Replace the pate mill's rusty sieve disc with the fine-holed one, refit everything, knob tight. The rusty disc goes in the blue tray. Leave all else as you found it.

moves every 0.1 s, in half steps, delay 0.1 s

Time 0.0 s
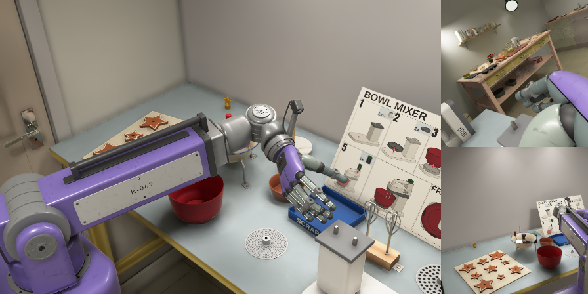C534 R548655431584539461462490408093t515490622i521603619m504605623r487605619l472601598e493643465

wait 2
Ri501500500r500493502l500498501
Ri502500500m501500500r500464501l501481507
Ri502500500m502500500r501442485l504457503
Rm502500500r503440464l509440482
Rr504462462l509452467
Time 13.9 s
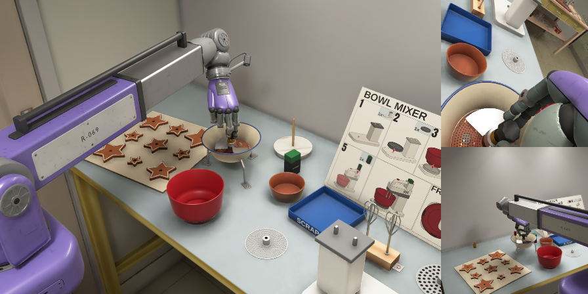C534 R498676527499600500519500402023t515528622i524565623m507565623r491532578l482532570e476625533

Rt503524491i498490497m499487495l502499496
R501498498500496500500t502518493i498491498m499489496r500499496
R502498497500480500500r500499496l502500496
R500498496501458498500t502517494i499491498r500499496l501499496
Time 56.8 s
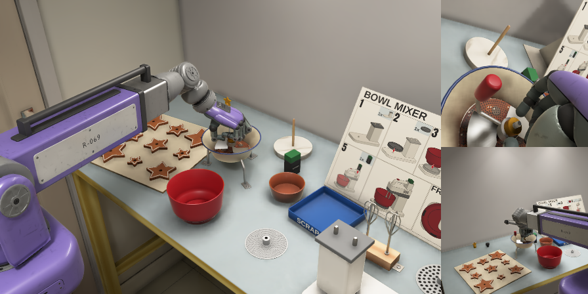C534 R498686527500600500600500497012t517526604i518570605m506536587r492531579l482532571e456633502

hold
Rt501503500i500496499
Rt501505500i501495499
Ri501495499
Ri500495500
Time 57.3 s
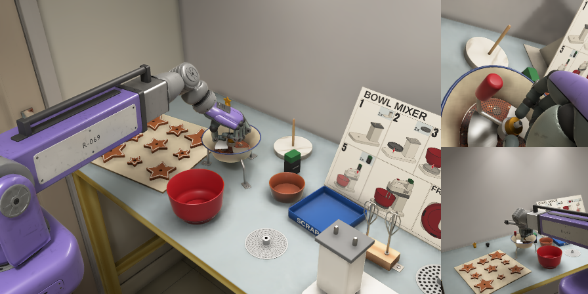C534 R498686527500600500600500497007t518529604i518566605m506536587r492531579l482532571e456633502

Rt500502500i500496499
Rt500502500i501495499
Rt500503500i500501500
Rt500500499i500498499m500500499r500500499
Rt500502499i500496498m500499496r500499496l501500497
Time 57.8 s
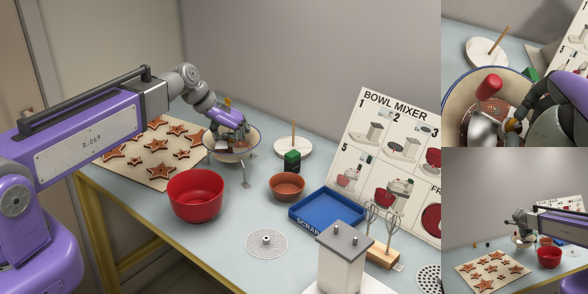C534 R498686527500600500600500497003t518531604i519563605m506536587r492531579l482532571e456633502

Rt500502498i501494497m500498496l502499496
R501494498t500504499i501494498m500498496r500499496
R501488498i501494498m500498496r500499496l502499496
R499480497m500498496r500499496l501499496
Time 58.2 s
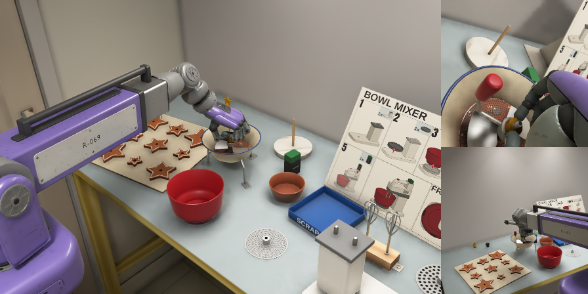C534 R498685527500600500600500497001t517532604i518562604m506535583r492531575l483531567e456633502

R499476497t501504498m500499496r500499496l501499496
R499474497m500499496r500499496l501500496
R501474498500498500500m500499496r500499496l501500497
R503464495500492500500m500499496r500499496l501500497
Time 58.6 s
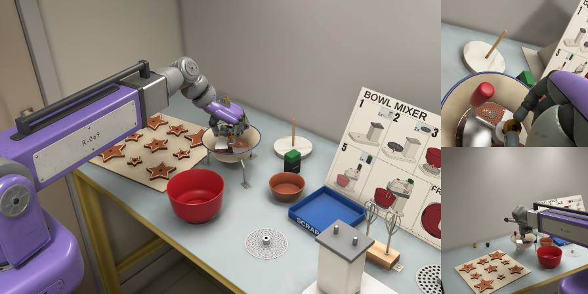C534 R498681527500600500600500497000t518532605i519560604m507533578r492529571l484530562e456630502

R505452491500486500500t500504497m500499496r500499496l500500498
R511448481500478500500
R523454467500470500500i501497499m500500497r500500496l500501499
R536474452500460500500
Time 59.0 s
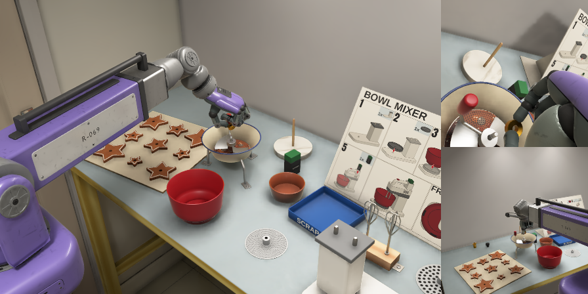C534 R499673525500600500600500506000t518533605i519560604m507532573r492528567l483530558e457623499

R548500442500450500500
R552518440500442500500m500501498r500500497l500501500
R545530440500440500500
R533536441501440498500
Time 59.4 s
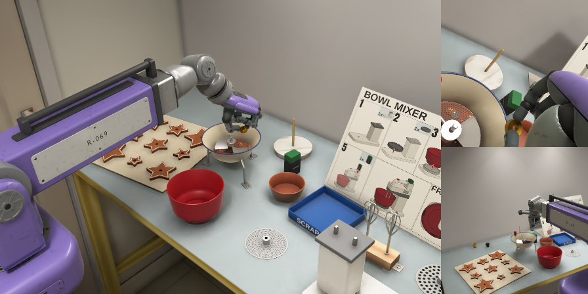C534 R509672513499600500590501544000t518533605i519560604m507532571r492528564l483531557e469623478

R520540440503440499500
R508542440500438500500
R498544442500438500500
R488546443500438500500
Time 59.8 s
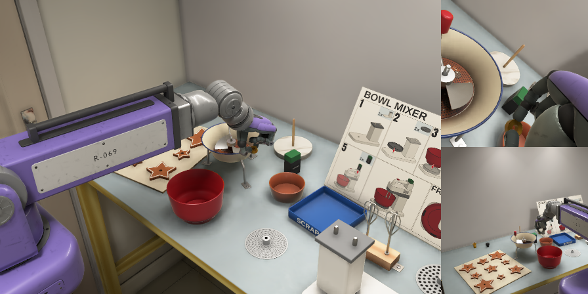C534 R512680503499600500568500574000t518533605i519561604m507533570r492528564l483531557e476628466

R482548442500438500500
R479552443500440500500
R479562443500440500500
R484568450500446500500
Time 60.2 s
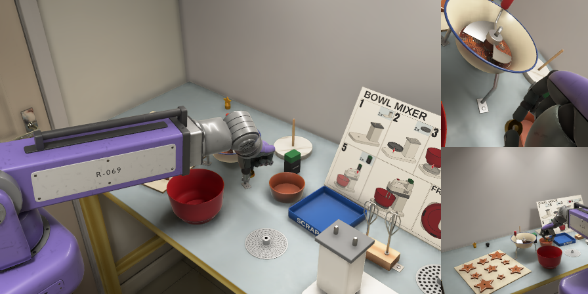C534 R509690491500600500531500595000t518533605i519561604m507533570r492528564l483531557e482637453

R490568460499456502500
R494558474499468502500
R499544486500480500500
R499530493500490500500
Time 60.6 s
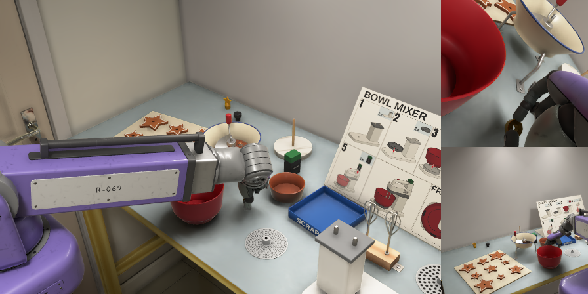C534 R507705483500600501498499600000t518533605i519561604m507533570r492528564l483531557e489650446

R499524497
R500516500t500504496i500497499
R500510500
hold
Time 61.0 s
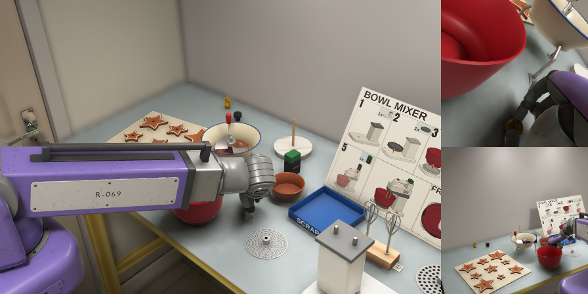C534 R507709482500600501495499600000t518534603i519562605m507533570r492528564l483531557e490652446

Rt500501499
hold
R501502498
hold
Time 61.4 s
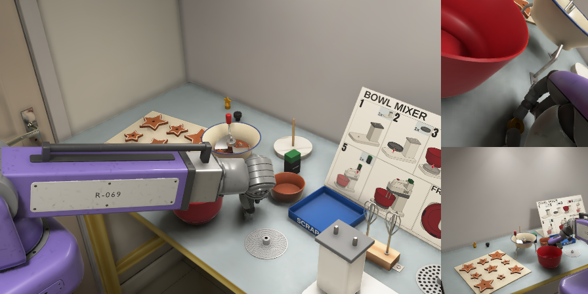C534 R507710482500600500495500600000t518535602i518563606m507533570r492528564l483531557e490653446

Rt500501500i500495497
Rt500501500i500498500r500500499
R500498500t500500499i500501500r500501500
R500498500500502500500r499500500
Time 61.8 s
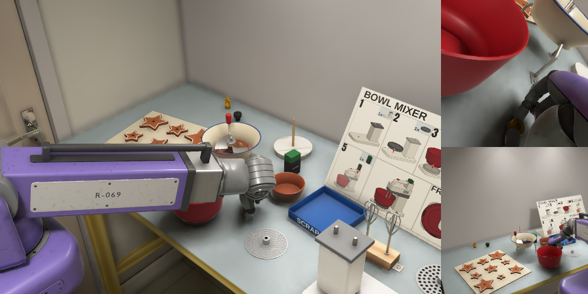C534 R507710482500600500495500600000t518534603i518564606m507533570r492528564l483531557e490653446

R500498500500504500500t500499500i500501500r500499500
Rt500498500i500501500r500500499
R498498499500504500500t500496502i500504501r500500499
Rt500493502i500506500m500500505r500500503l500499504
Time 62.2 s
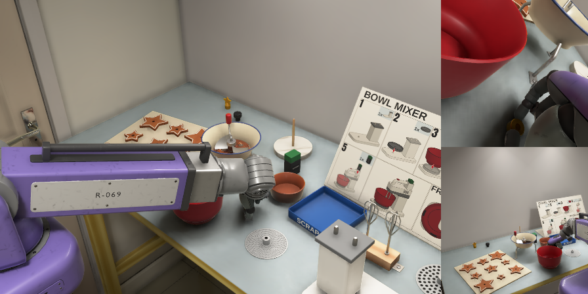C534 R507710483500600500497500600001t518533602i518565606m507533570r492528564l483531557e489653446

R499496497500502500500i499504500m500501510r499501506l500500504
R501488498t499497500m500502511l500500509
R501476498t499499500i500500499m500503510r499502508l500500504
R500460500m499502507l500501507
